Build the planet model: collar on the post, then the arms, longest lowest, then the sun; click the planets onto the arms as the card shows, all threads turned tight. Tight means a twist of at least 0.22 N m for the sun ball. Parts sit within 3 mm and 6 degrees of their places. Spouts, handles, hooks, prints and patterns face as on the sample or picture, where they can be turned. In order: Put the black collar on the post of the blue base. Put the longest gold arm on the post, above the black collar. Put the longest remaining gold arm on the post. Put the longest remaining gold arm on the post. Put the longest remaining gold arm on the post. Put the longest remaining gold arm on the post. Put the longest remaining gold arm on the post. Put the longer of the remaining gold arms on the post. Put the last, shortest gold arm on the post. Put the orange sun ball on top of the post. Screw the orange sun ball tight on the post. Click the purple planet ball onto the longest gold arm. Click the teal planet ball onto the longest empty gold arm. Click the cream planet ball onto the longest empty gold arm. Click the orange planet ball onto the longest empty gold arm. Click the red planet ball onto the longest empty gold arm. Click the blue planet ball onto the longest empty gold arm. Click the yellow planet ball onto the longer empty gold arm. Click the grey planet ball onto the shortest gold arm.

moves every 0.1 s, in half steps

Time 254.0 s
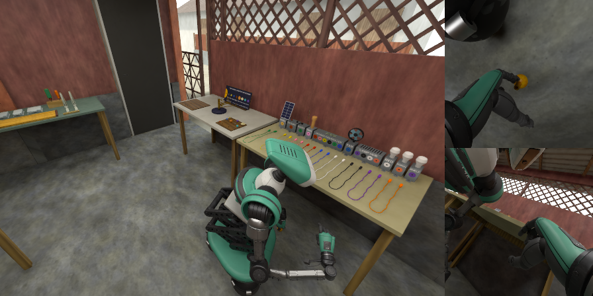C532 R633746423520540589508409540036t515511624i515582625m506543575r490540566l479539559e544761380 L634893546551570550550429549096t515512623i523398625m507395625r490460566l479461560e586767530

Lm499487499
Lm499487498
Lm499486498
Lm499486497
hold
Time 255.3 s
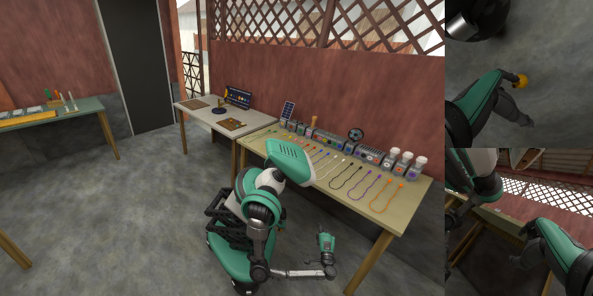C532 R633746423520540589508409540036t515511624i515582625m506543575r490540566l479539559e544761380 L634893545550571549550430550096t515512623i523398625m506392625r490460566l479461560e586767530

Li501494498m500490498
Li501494498
Li500499500m501494500
Li500502501m501504501
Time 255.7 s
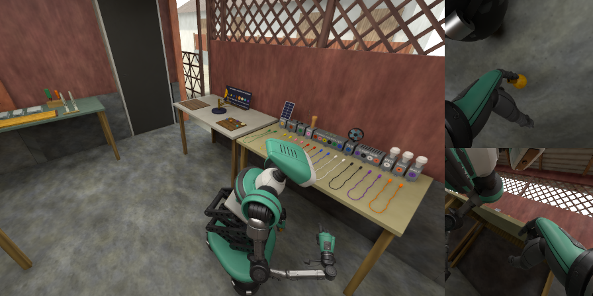C532 R634746423520540589508409540036t515511624i515582625m506543575r490540566l479539559e544761380 L634893546551570550550429549096t515512623i524391623m506382623r490460566l479461560e587767529

Lm500509502
Li500502501m500510502
Lm500507501
hold
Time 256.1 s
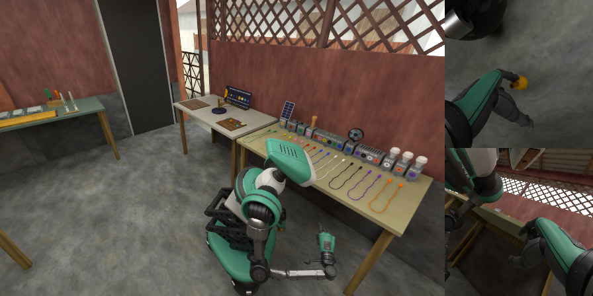C532 R634746423520541589508409540036t515511624i515582625m506543575r490540566l479539559e544761380 L634893546551569551549428548096t515512623i524394624m506392625r490460566l479461560e587767529

hold
hold
hold
hold
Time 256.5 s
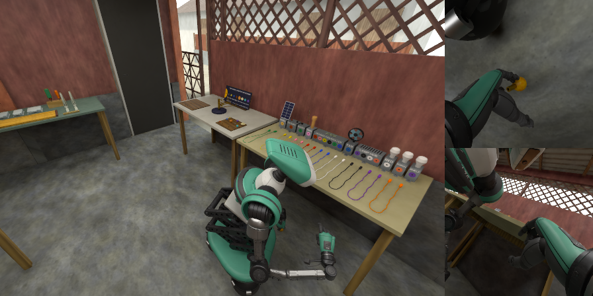C532 R634746423520540589508409540036t515511624i515582625m506543575r490540566l479539559e544761380 L634893546551569551549428548096t515512623i524395624m506394625r490460566l479461560e587767529

hold
hold
hold
hold
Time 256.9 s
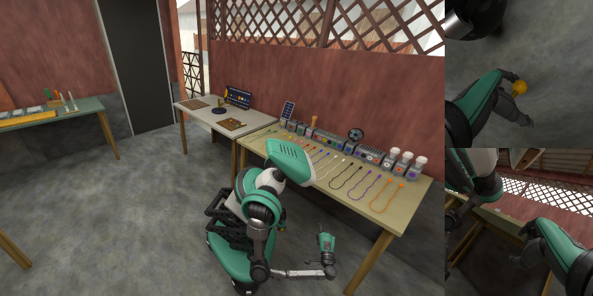C532 R634746423520540589508409540036t515511624i515582625m506543575r490540566l479539559e544761380 L634893546551569551549428548096t515512623i524395624m506394625r490460566l479461560e587767529

hold
hold
hold
hold
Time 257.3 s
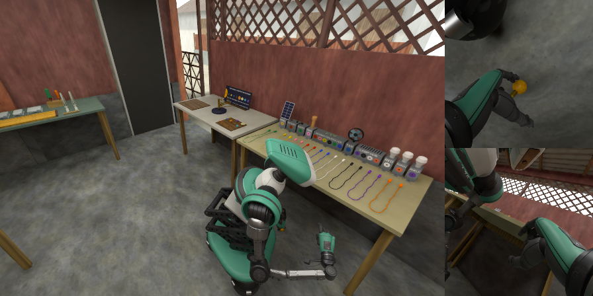C532 R634746423520540589508409540036t515511624i515582625m506543575r490540566l479539559e544761380 L634893546551569551549428548096t515512623i524395624m506394625r490460566l479461560e587767529

hold
hold
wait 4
L499500504503498500500
L498502506504498498500
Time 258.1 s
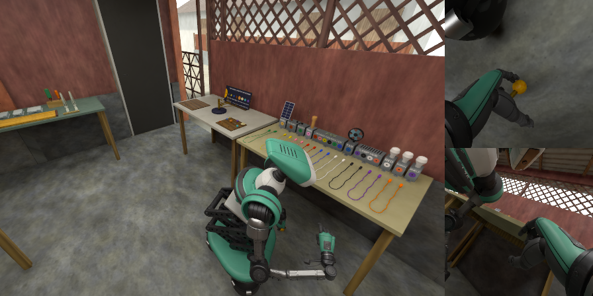C532 R634746423520540589508409540036t515511624i515582625m506543575r490540566l479539559e544761380 L634893547551569552549427548096t515512623i524395624m506394625r490460566l479461560e587767529

L496502502
L495502496
L494502495
L492502494
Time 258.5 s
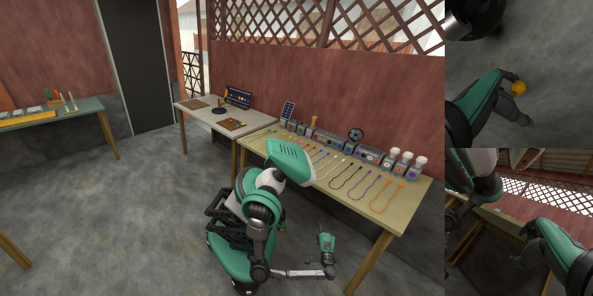C532 R634746423520540589508409540036t515511624i515582625m506543575r490540566l479539559e544761380 L633894546551568553548426547096t515512623i524395624m506394625r490460566l479461560e587768528

L492502494
L494502492
L494504492
L494504492
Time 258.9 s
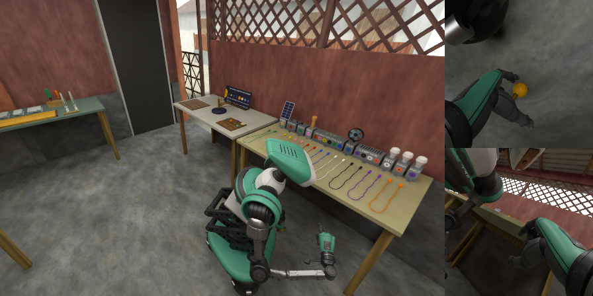C532 R634746423520540589508409540036t515511624i515582625m506543575r490540566l479539559e544761380 L632894545551568553548426547096t515512623i524395624m506394625r490460566l479461560e587768527

L494504492
L495502493
L497502497
hold
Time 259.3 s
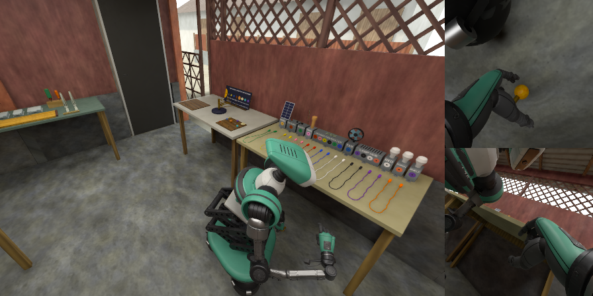C532 R634746423520540589508409540036t515511624i515582625m506543575r490540566l479539559e544761380 L631895544551568553548426547096t515512623i524395624m506394625r490460566l479461560e587768526

hold
L500498500
hold
hold
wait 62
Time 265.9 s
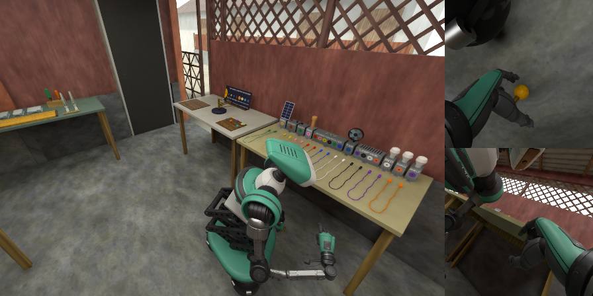C532 R634746423520540589508409540036t515511624i515582625m506543575r490540566l479539559e544761380 L631895544551568553548426547096t515512623i524395624m506394625r490460566l479461560e587768526

L500476500
L501456498498498499500t500492502i500502501m500503500e445484530
L501458496495486496500t500487501i500508501m500508500e454484532
L504474495492474494500t500484501i500512501m500512500e480490522
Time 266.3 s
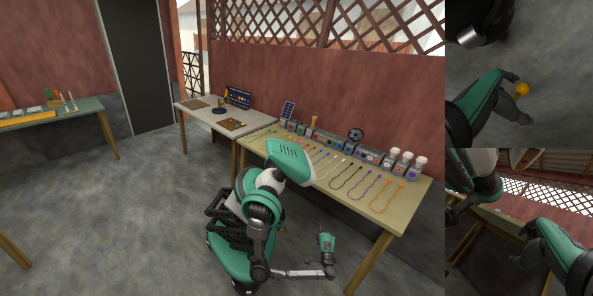C532 R634746423520540589508409540036t515511624i515582625m506543575r490540566l479539559e544761380 L631890544551568553547426549096t515508624i524396625m506395625r490460566l479461560e579766530

L507490495491468495500t500488500i500510500m500512500e497496513
L507498495489466494500t500489500m500512500e507500511
L508502496491464492500t500494500i500506499m500512500e511500509
L508502496491466492500t500493500i500510500m500512500e509500508
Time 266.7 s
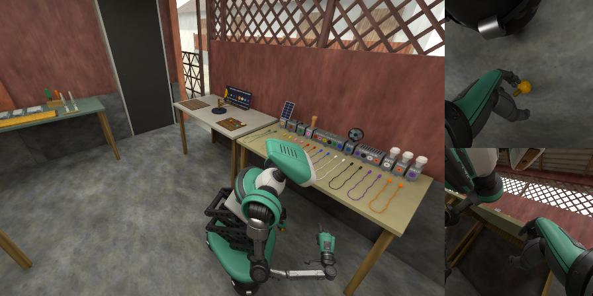C532 R634746423520540589508409540036t515511624i515582625m506543575r490540566l479539559e544761380 L632888543539569560529429564065t515491624i524409626m506412625r490460566l479461560e580765532

L509502495489466494500t500495500i500511500m500505500e511500506
L508502496489466494500i500504500m500504500e509500508
L510500498489466491500i500504500m500502500e509498508
L508502496489466491500t500497500i500501500m500503500r500500499e509498508
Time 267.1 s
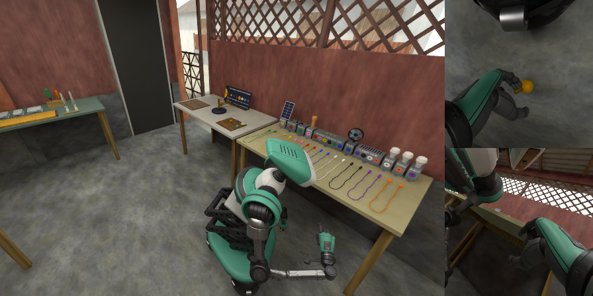C532 R634746423520540589508409540036t515511624i515582625m506543575r490540566l479539559e544761380 L633888543527572563508432573052t515486624i524418626m506420625r490460566l479461560e582765534

L508500496491466492500t500499500i500502500m500501500r499500500e508500506
L508502496489466494500t500496500i500502500m500503500r500500499e508500506
L507502498489466494500t500501500i500501500m500499500r500501500e508500506
L507502498489466494500m500499500r501500500e509498505
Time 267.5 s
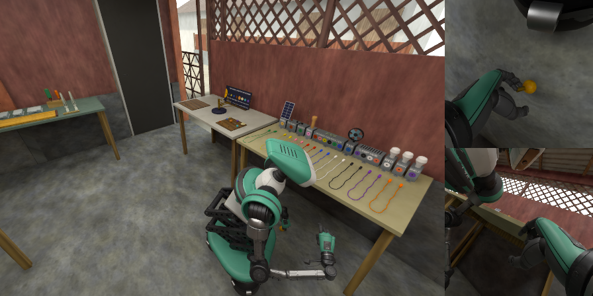C532 R634746423520540589508409540036t515511624i515582625m506543575r490540566l479539559e544761380 L635889542517575564489437577048t515484624i524421626m506422625r490460566l479461560e583765535

L507500498491466492500m500499500e506498505
L510500498491466492500
L507502498489466494500r499500500
L508502496489464494500
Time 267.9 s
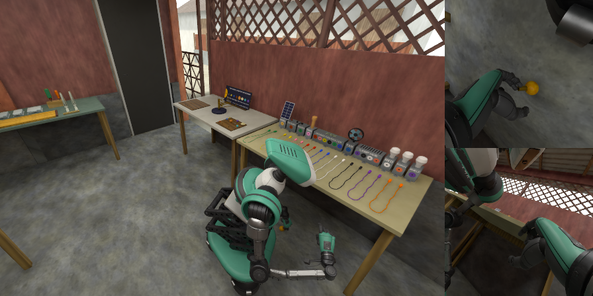C532 R634746423520540589508409540036t515511624i515582625m506543575r490540566l479539559e544761380 L636890541503580560464444575050t515486624i524421626m506421625r491460566l479461560e585765535

L508500499491464492500
L508500499491466492500
L507502501491466492500
L507502498491466492500
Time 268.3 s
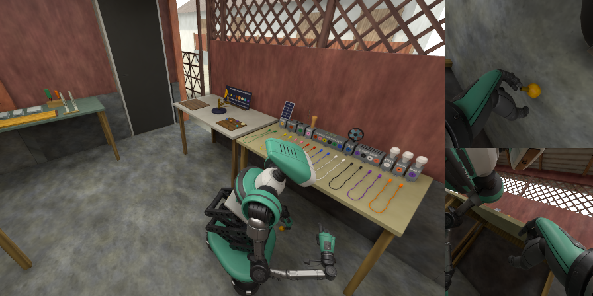C532 R634746423520540589508409540036t515511624i515582625m506543575r490540566l479539559e544761380 L637890541493584554444452567050t515486624i524421626m506421625r490460566l479461560e584766532

L506500499491470492500
L506500499492474494500
L504500501495484496500
hold
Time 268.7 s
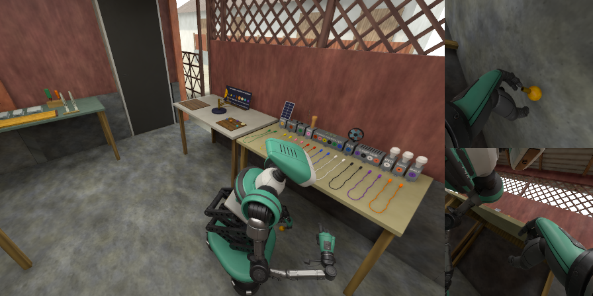C532 R634746423520540589508409540036t515511624i515582625m506543575r490540566l479539559e544761380 L638891540487587548430458558050t515486624i524421626m506421625r490460566l479461560e584767530

hold
hold
B502500500
B508500500
L500500500 B515500500
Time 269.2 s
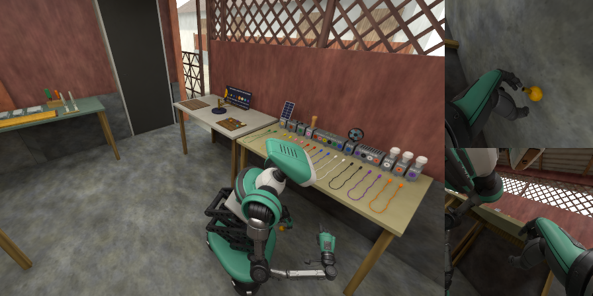C532 R634746423520541589507409540036t515511624i515582625m506543575r490540566l479539559e545761379 L639890540487587548430458558050t515486624i524421626m506421625r490460566l479461560e585767529

B517500500
hold
hold
hold
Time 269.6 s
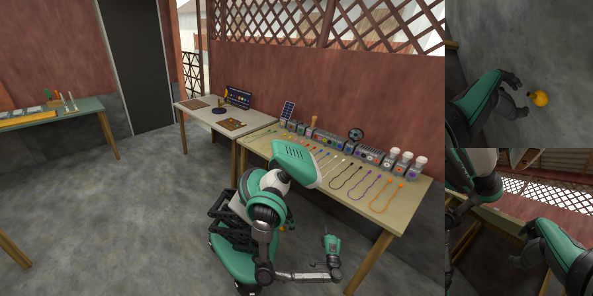C532 R639746421520540589508409540036t515511624i515582625m506543575r490540566l479539559e549761377 L643891538487587548430457558050t515486624i524421626m506421625r490460566l479461560e589767527

hold
hold
hold
hold
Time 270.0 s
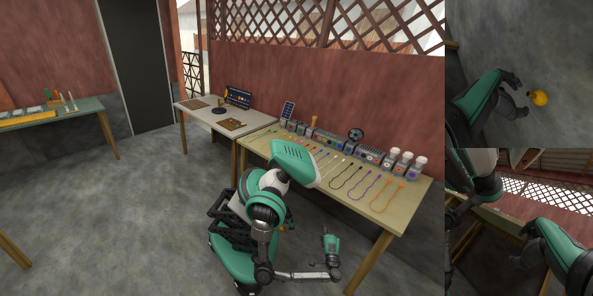C532 R638746421520540589508409540036t515511624i515582625m506543575r490540566l479539559e549761377 L643890538487587548430458558050t515486624i524421626m506421625r490460566l479461560e589767527

hold
hold
L499506502
L497514503
L497518503
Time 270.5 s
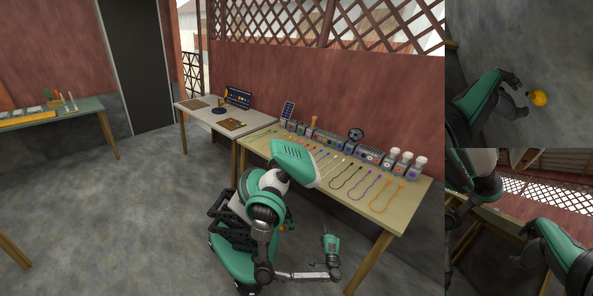C532 R638746421520540589508409540036t515511624i515582625m506543575r490540566l479539559e549761377 L642892538487587548430458558050t515486624i524421626m506421625r490460566l479461560e591767527

L497518503
L496518505
L495518506
L493518505
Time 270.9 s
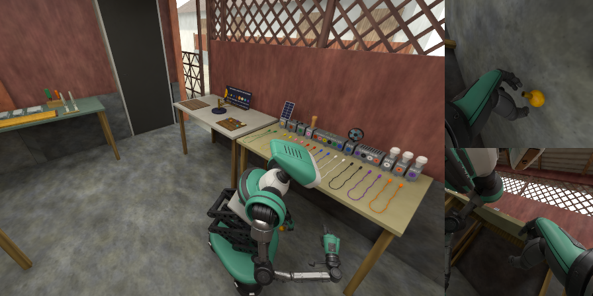C532 R638746421520540589508409540036t515511624i515582625m506543575r490540566l479539559e549761377 L641896539487587548430458558050t515486624i524421626m506421625r490460566l479461560e597767528

L492518504
L490518502
L490516502
L490514500497498500500
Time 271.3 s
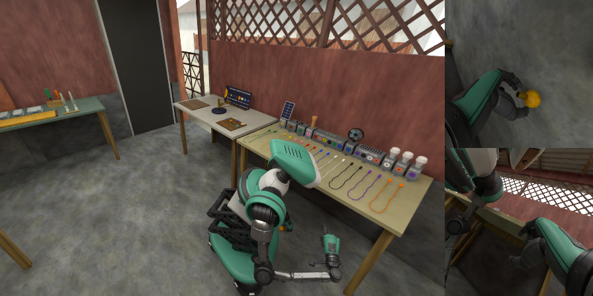C532 R638746421520540589508409540036t515511624i515582625m506543575r490540566l479539559e549761377 L639900539487587548430458558050t515486624i524421626m506421625r490460566l479461560e604767527

L491510508499498502500
L496504515502500501500
hold
L502500501
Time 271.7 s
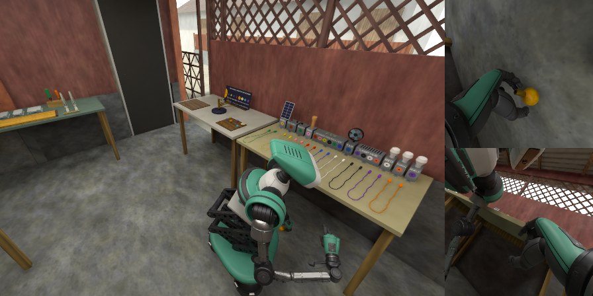C532 R638746421520540589508409540036t515511624i515582625m506543575r490540566l479539559e549761377 L639901541486587548430457557050t515486624i524421626m506421625r490460566l479461560e610767527

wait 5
L500500497
hold
hold
hold
Lt500495500i500505500m500505500
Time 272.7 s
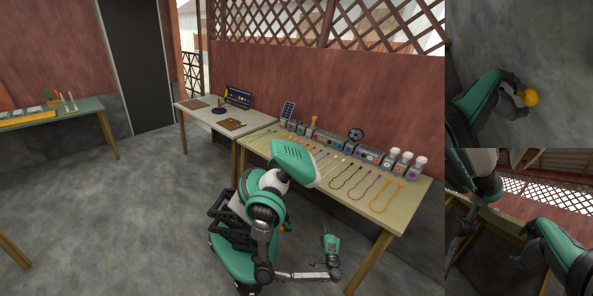C532 R638746421520540589508409540036t515511624i515582625m506543575r490540566l479539559e549761377 L639901541486587548430457557050t515486624i524421626m506421625r490460566l479461560e611767527

hold
Lt500495500i500506500m500505500
Lt500496500i500506500m500505500
Lt500496500i500506500m500505500
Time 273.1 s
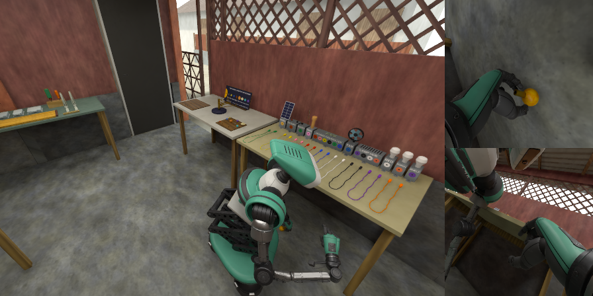C532 R638746421520540589508409540036t515511624i515582625m506543575r490540566l479539559e549761377 L639901541486587548430457558040t515481624i524426626m506426625r490460566l479461560e611767527

Lt500496500i500507500m500505500
Lt500496500i500507500m500505500
Lt500496500i500507500m500505500
Lt500495500i500507500m500505500
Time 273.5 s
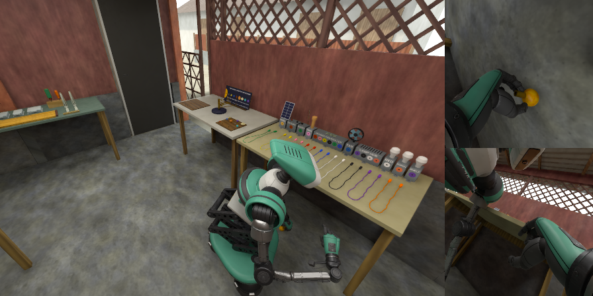C532 R638746421520540589508409540036t515511624i515582625m506543575r490540566l479539559e549761377 L639901541486587548430457558028t515476625i524435626m506432625r490460566l479461560e611767527

Lt500495500i500507500m500505500
Lt500495500i500507500m500505500
Lt499495500i500507499m500505500
Lt499495500i500507499m500505500
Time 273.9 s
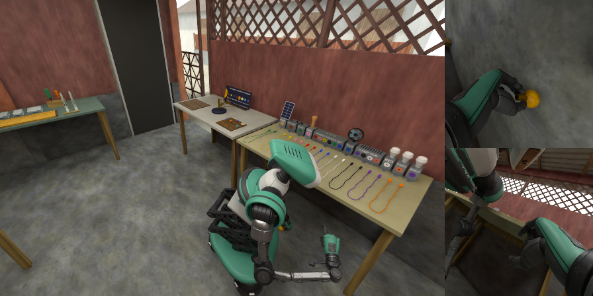C532 R638746421520540589508409540036t515511624i515582625m506543575r490540566l479539559e549761377 L639901541486587548430457558014t515470625i524444626m506439625r490460566l479461560e611767527

Lt500495500i500506500m500505500
Lt500500499i500501500m500505500
Li499500499m500505499
Lt501494499i499505499m500501499
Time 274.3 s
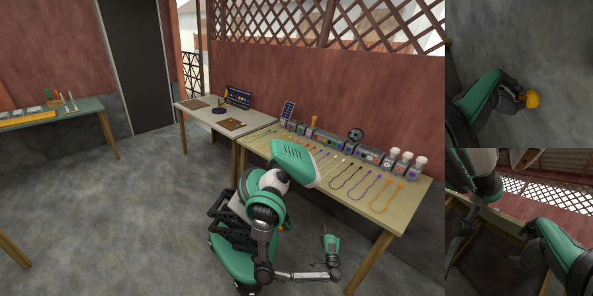C532 R638746421520540589508409540036t515511624i515582625m506543575r490540566l479539559e549761377 L639901541486587548430457558010t514470624i524446626m506445626r490460566l479461560e611767527

Lt501486497i498508498m500502498r500500498l500500499
Lt502482496i498509497m500503498r500500497l501500497
Lt502485496m500505498
Lm500506498r500500497
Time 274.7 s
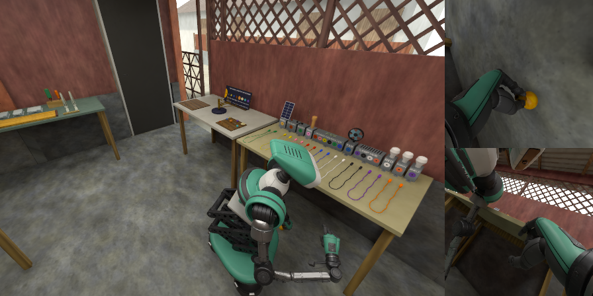C532 R638746421520540589508409540036t515511624i515582625m506543575r490540566l479539559e549761377 L639901541486587548430457558006t512468625i524450626m506444625r490460563l479461557e611767527

Lt505485496r500500497l501500498
Li499505498l501500498
Lr500500497l500500498
Ll500500498
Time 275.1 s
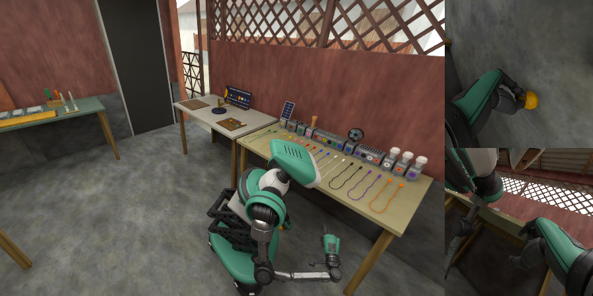C532 R638746421520540589508409540036t515511624i515582625m506543575r490540566l479539559e549761377 L639901541486587548430457558006t513468625i524450625m507445625r490460561l479461555e611767527

Lt505484495r500499497l500500498
hold
Lr500499498l500499498
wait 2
Lt506484495m499506497r500499499l500499499
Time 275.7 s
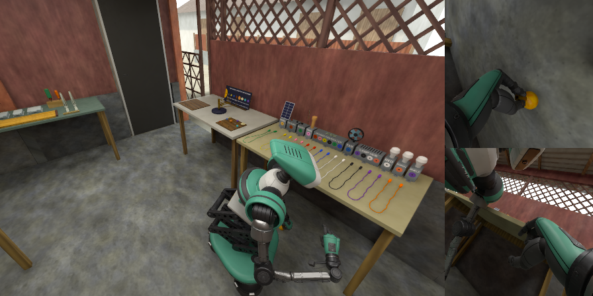C532 R638746421520540589508409540036t515511624i515582625m506543575r490540566l479539559e549761377 L639901541486587548430457558005t513468625i524450625m507445625r490459557l478460552e611767527

hold
hold
Lr500498499l500499499
hold
hold
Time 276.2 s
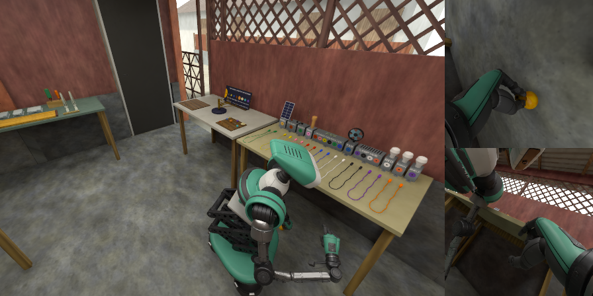C532 R638746421520540589508409540036t515511624i515582625m506543575r490540566l479539559e549761377 L639901541486587548430457558005t513468625i524450625m506445625r490457556l478458550e611767527

hold
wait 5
L496498486498500499500t507482495i498505498e477502502
L495494491t507482494e456504503
L491492498t507481494i498506498m500507497e449506500
